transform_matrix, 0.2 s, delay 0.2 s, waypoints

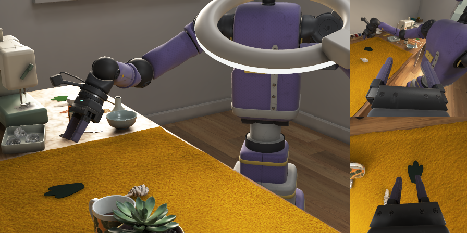R 485 -410 143, 56 -31 -77, -59 -80 -11, 29. L 262 95 315, -27 -96 -7, -96 27 5, 68. Camera 1565 127 596, -91 -24 -33, -25 97 -2
right matrix: 0.579 -0.593 0.559 0.485 -0.519 -0.797 -0.308 -0.410 0.629 -0.112 -0.770 0.143; gripper: 0.029
left matrix: 0.025 -0.962 -0.273 0.262 -0.081 0.271 -0.959 0.095 0.996 0.046 -0.071 0.315; gripper: 0.068

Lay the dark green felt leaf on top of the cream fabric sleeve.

right matrix: 0.636 -0.684 0.357 0.515 -0.598 -0.730 -0.332 -0.422 0.488 -0.002 -0.873 0.121
left matrix: 0.024 -0.961 -0.275 0.262 -0.079 0.272 -0.959 0.097 0.997 0.045 -0.070 0.315
